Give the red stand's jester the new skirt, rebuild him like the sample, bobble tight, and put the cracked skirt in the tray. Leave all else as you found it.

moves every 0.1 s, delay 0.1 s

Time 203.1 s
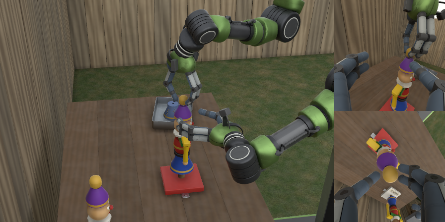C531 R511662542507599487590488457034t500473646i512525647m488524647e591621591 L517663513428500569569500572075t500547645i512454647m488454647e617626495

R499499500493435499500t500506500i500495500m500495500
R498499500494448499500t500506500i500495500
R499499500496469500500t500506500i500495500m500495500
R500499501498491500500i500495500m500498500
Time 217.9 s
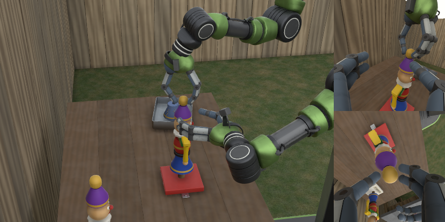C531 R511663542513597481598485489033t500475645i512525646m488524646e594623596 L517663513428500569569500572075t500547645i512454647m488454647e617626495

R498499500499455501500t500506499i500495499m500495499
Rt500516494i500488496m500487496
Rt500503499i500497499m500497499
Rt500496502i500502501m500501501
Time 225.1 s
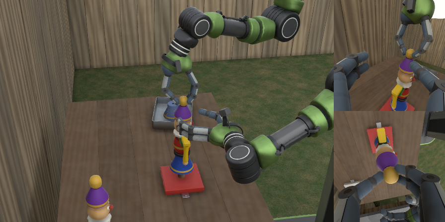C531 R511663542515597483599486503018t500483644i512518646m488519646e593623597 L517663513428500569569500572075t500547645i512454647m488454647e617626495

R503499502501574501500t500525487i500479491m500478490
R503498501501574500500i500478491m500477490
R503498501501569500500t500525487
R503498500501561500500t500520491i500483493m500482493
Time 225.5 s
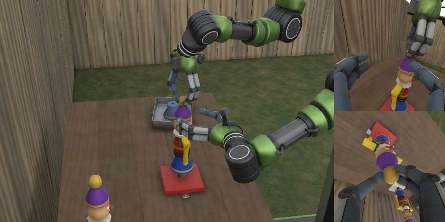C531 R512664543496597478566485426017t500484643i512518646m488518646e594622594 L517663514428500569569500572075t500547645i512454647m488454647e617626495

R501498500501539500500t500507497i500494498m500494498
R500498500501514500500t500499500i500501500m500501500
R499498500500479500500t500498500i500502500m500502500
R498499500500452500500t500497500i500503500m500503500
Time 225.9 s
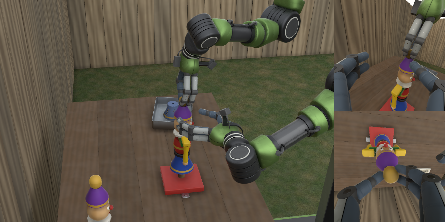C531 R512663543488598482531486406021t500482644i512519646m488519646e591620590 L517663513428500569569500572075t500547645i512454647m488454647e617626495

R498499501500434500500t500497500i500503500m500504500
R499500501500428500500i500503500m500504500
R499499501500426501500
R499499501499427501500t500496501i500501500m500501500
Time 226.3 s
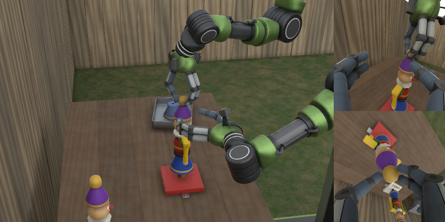C531 R511663542505598478587485452028t500479644i512523646m488523646e594622594 L517663513428500569569500572075t500547645i512454647m488454647e617626495

R498498500499432501500t500501500i500496499m500496499
R498499500499440501500t500499501i500498500m500498500
R499499500499460501500t500505499i500495499m500495499
R500499500499479501500t500513496i500490497m500490497
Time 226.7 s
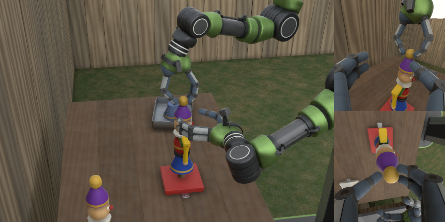C531 R511663542518597487595486527027t500478644i512521646m488522646e592622597 L517663513428500569569500572075t500547645i512454647m488454647e617626495

Rt500518493i500486495m500485495
Rt500512495i500489496m500488496
Rt500493503i500503501m500501501
Rt500497502i500500501m500499500
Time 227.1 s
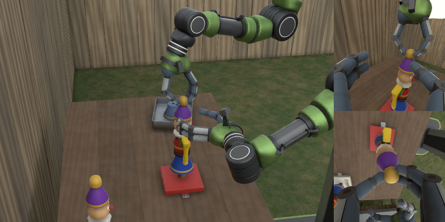C531 R511663542519597488592487538019t500484642i512519645m488520646e591622597 L517663513428500569569500572075t500547645i512454647m488454647e617626495

R501499502501502500500t500510497i500490497m500489497
R501500502501508500500t500525488i500479492m500479492
R502500502501528500500t500530484i500475489m500474489
R502500503500550500500t500527485m500474489
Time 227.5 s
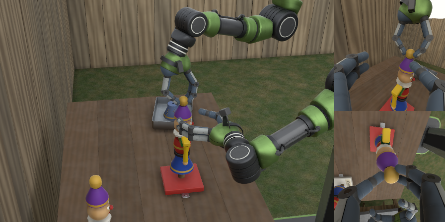C531 R511663542518598488594486533018t500484643i512518645m488520646e591622597 L517663513428500569569500572075t500547645i512454647m488454647e617626495

R503499504500566500500t500528484i500475489m500473488
R504499503500572500500t500527485
R504499502501574500500
R504499501501573500500
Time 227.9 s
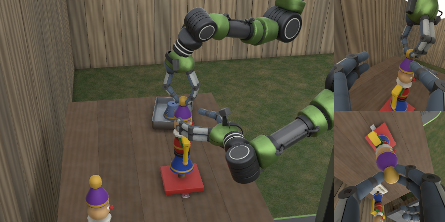C531 R511663543506597479591486460017t500484643i512518645m488519646e594623596 L517663514428500569569500572075t500547645i512454647m488454647e617626495

R503499500501565501500
R502499500500553501500t500521490i500481493m500480492
R501499500500532500500t500508497i500493498m500493498
R500499500500510500500t500499500i500501500m500501500
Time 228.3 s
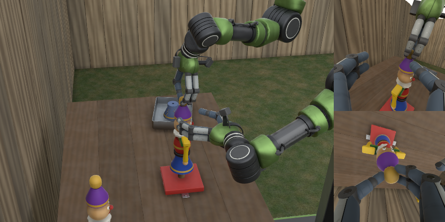C531 R512663543489598481541486410017t500484643i512518645m488519646e593621591 L517663514428500569569500572075t500547645i512454647m488454647e617626495

R499499500500478499500t500498500i500502500m500502500
R498499500500451499500t500497500i500503500m500503500
R498500500500433499500t500497500i500503500m500504500
R498499500500427500500m500503500
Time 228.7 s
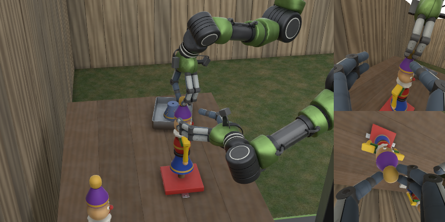C531 R511663543496598479564486424024t500480643i512521646m488522646e593621592 L517663513428500569569500572075t500547645i512454647m488454647e616626495

R499499500499426501500
R499499500499428501500t500500502i500497500m500496500
R499499500499436501500
R498499500499448501500i500497501
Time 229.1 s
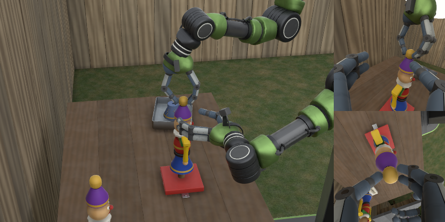C531 R511664542515598483599485500026t500479644i512522646m488522646e594623596 L517663513428500569569500572075t500547645i512454647m488454647e617626495

R499499500499468501500t500503501i500496501m500496501
R500499501499490501500t500504500m500501500
R502499502500522500500t500505498i500496498m500495498
R502500503500549500500t500517492i500486494m500485494
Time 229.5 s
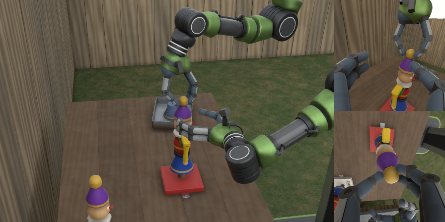C531 R511663542519598488594486533022t500482645i512520647m488521647e591622597 L517663513428500569569500572075t500547645i512454647m488454647e617626495

R503500503500566500500t500526486i500478490m500476490
R503499503500573501500t500525487i500480492m500479492
R503499502501574501500t500526486i500479491m500478491
R503498501501573500500i500478491m500477491
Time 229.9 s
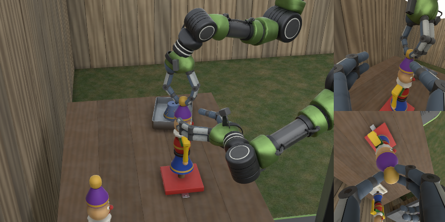C531 R511664543506597478591486460018t500484644i512518646m488519646e594623596 L517663514428500569569500572075t500547645i512454647m488454647e617626495

R503498501501565500500
R502498500501553500500t500520491i500483494m500482494
R501498500501532500500t500507497i500494498m500494498
R500498500500510500500t500499500i500501500m500501500
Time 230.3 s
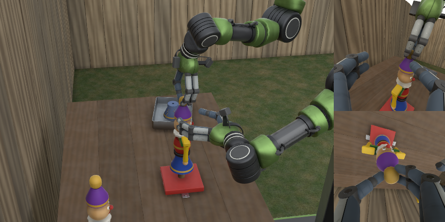C531 R512664543490598481541486410018t500484644i512518646m488519646e592621591 L517663513428500569569500572075t500547645i512454647m488454647e617626495

R499498500500478500500t500498500i500502500m500502500
R498499500499451500500t500497500i500503500m500503500
R498499500500433500500t500497500i500503500m500504500
R498499501500428500500t500497500
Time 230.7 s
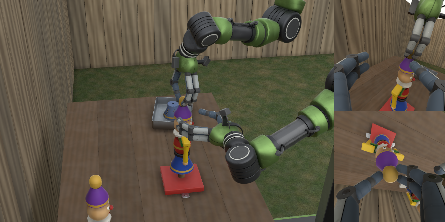C531 R511664543496598478564486425024t500480644i512521646m488521646e593621592 L517663513428500569569500572075t500547645i512454647m488454647e617626495

R499499500500427501500
R499499500499428501500t500501501i500496500m500496500
R499499500499436501500
R498499500499447501500t500502501
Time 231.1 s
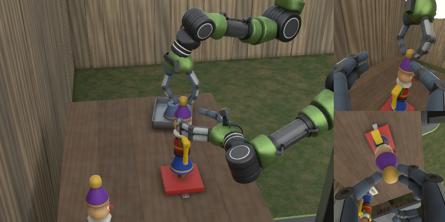C531 R511664542514598483599485499027t500479644i512521646m488522646e594623596 L517663513428500569569500572075t500547645i512454647m488454647e617626495

R499499500499468501500t500503501i500496500m500496500
R500499501500490501500t500503501i500501500m500501500
R502499503500522500500t500505498i500495498m500495498
R502500504500549500500t500517492i500485494m500485494
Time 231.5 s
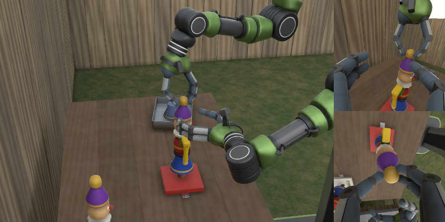C531 R511663542518598488594486533023t500481646i512521647m488521647e591622597 L517663513428500569569500572075t500547645i512454647m488454647e617626495

R503500503500567500500t500526485i500476490m500475490
R503499502500573500500t500526486i500479492
R503499502501574500500t500527485i500478491m500475490
R503499501501573501500i500477491
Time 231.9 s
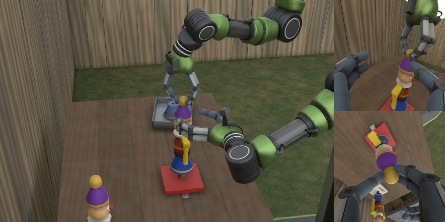C531 R511664543506597478591485460018t500484644i512517645m488519646e594623596 L517663514428500569569500572075t500547645i512454647m488454647e617626495

R503498500501565501500m500475489
R502498500501553501500t500521490i500482493m500481492
R501498500501532500500t500507497i500494498m500493498
R500498500500510500500t500499500i500501500m500501500
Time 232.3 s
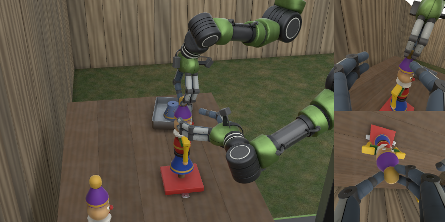C531 R512664543490598480541486410018t500484643i512518646m488519646e593621591 L517663514428500569569500572075t500547645i512454647m488454647e617626495

R499499500500478499500t500498500i500502500m500502500
R498499500500451499500t500498500i500503500m500504500
R498499500500433500500t500497500i500503500m500504500
R498499501500427501500
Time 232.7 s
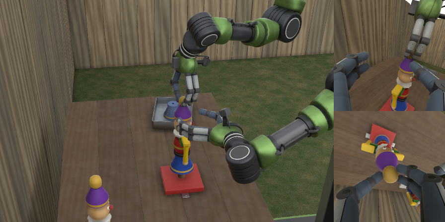C531 R511664543497598479564486424024t500480644i512521646m488522646e593621592 L517663513428500569569500572075t500547645i512454647m488454647e616626495

R499499500499426501500t500498500
R499499500499428501500t500501501i500497500m500496500
R498499500499436501500
R498499500499448501500t500502501i500496500
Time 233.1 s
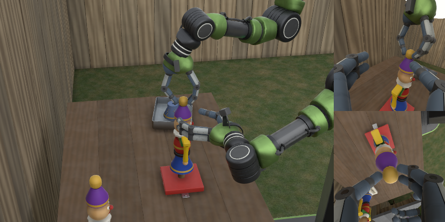C531 R511664542515597483599485500026t500479644i512521646m488523646e594623596 L517663513428500569569500572075t500547645i512454647m488454647e617626495

R499499500500469501500t500503501i500496500m500496500
R500499501500491501500t500503501i500501500m500501500
R502499503500522500500t500502499i500497499m500497499
R503500504500549500500t500512494i500489496m500489496
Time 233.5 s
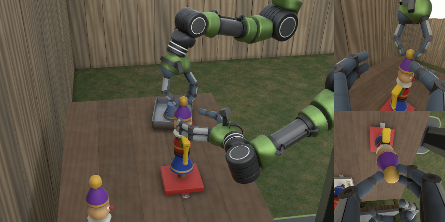C531 R511663542518598488594486532023t500482646i512521647m488522647e591622596 L517663513428500569569500572075t500547645i512454647m488454647e617626495

R503500504500566500500t500521489i500481493m500480493
R503499502500573501500t500527485i500478491m500476490
R503499501501574501500t500528484i500478490m500475489
R503498501501573500500i500477490m500475489
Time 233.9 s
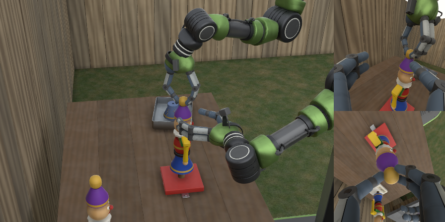C531 R511664543506597478591486460018t500484643i512517645m488519646e595623596 L517663514428500569569500572075t500547645i512454647m488454647e617626495

R502498500501565500500
R501498500501553501500t500521489i500482493m500480492
R500498499501532501500t500507497i500494498m500493498
R499498499500510500500t500499500i500501500m500501500
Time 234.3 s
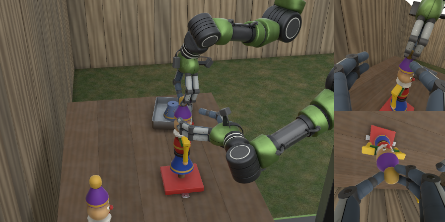C531 R512664543490598481541486410017t500484643i512518645m488519646e592621591 L518663514428500569569500572075t500547645i512454647m488454647e617626495

R498498500500478499500t500498500i500502500m500502500
R497498500499451499500t500498500i500503500m500504500
R498499501500433500500t500497500i500503500m500504500
R499499501500428501500
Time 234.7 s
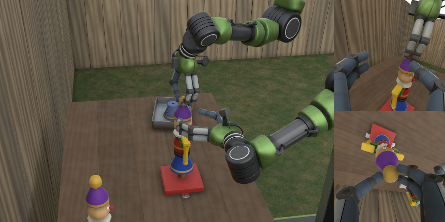C531 R511664542497598478564485425024t500481643i512522646m488521646e592621592 L517663513428500569569500572075t500547645i512454647m488454647e616626495

R500499501500427501500
R499499500499428501500t500496502i500502501
R498499500499436501500t500502501i500497500m500496500
R498499499499447501500t500499502i500499501m500498501
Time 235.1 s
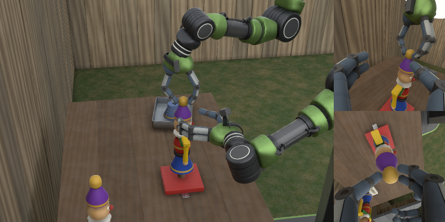C531 R511664542514598483599485499029t500477644i512523646m488524646e594623596 L517663513428500569569500572075t500547645i512454647m488454647e617626495

R499499500499467501500t500506499i500494499m500495499
R500499501500483501500t500513495i500489497m500489497
Rt500499500i500500501m500499500
Rt500495502i500501501
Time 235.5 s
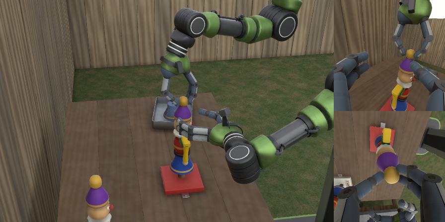C531 R511664542519598489592486537020t500483643i512520646m488521646e591622597 L517663513428500569569500572075t500547645i512454647m488454647e617626495

Rt500493503i500502501
Rt500501502i500499500
R501500501t500505500
Rt500505498i500495499m500495499
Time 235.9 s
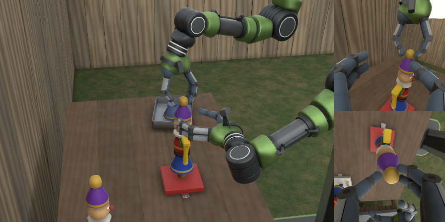C531 R511664542519598489592486537026t500479646i512521647m488522647e591622597 L517663513428500569569500572075t500547645i512454647m488454647e617626495

Rt500511495i500489497m500489497
Rt500515493i500485495m500484495
Rt500511495i500489496m500488496
Rt500512495i500488496m500487496
R501499501499502500500i500489496
R501499501499508499500t500512496
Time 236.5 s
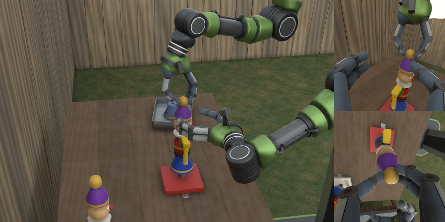C531 R511664542519598490592486537019t500483644i512518646m488520647e591622597 L517663514428500569569500572075t500547645i512454647m488454647e617626495

R502499502499528499500
R503499503500550499500
R503499503500566500500
R503499502500572501500t500513495
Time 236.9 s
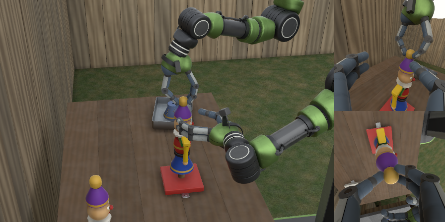C531 R511664543515597482599485502019t500483644i512517646m488519647e593623597 L517663514428500569569500572075t500547645i512454647m488454647e617626495

R503499501500574501500t500516494i500487496m500486495
R503499501501574501500t500517493i500486495m500484494
R503499500501574500500t500518492i500485495m500483494
R502498499501569500500
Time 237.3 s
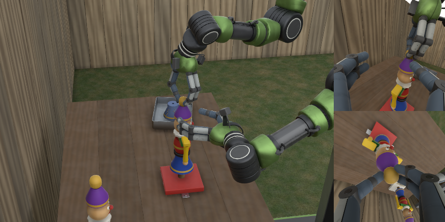C531 R512664543496597477566486426018t500483644i512517646m488519647e595623594 L517663514428500569569500572075t500547645i512454647m488454647e617626495

R501498500501549500500
R501498500501526500500
hold
hold
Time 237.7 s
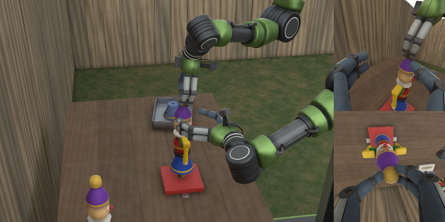C531 R512664543485597484519487403018t500483644i512517646m488518647e591620589 L517663513428500569569500572075t500547645i512454647m488454647e616626495

R499499500499501500500
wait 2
Rt500514495i500489496m500488496
Rt500505499i500496499m500496499
Rt500499500i500501500m500501500
Rt500498500i500502500m500502500
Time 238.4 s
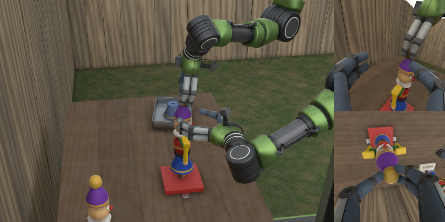C531 R512664543485597484518487403019t500482645i512517646m488519647e591620589 L517663513428500569569500572075t500547645i512454647m488454647e616626495

Rt500497500i500503500m500503500
Rt500497500i500503500m500504500
Rt500494500i500506500m500505500
hold
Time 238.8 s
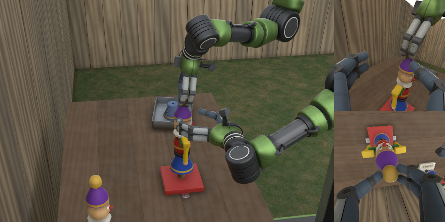C531 R511664543484597483518486403026t500479645i512521647m488522647e590620588 L517663513428500569569500572075t500547645i512454647m488454647e616626495

Ri500503499
Ri500501500
R501499501500498500500
R500499501500487500500
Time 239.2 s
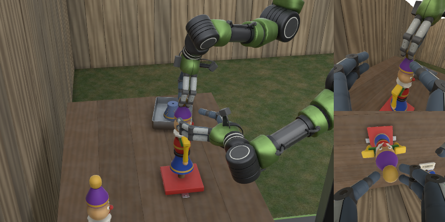C531 R512664543484597483518486403035t500474645i512526646m488525647e590620589 L517663513428500569569500572075t500547645i512454647m488454647e617626495

R500499502500474500500
R500500502500464500500
R500499502500461500500
R500499501500460500500
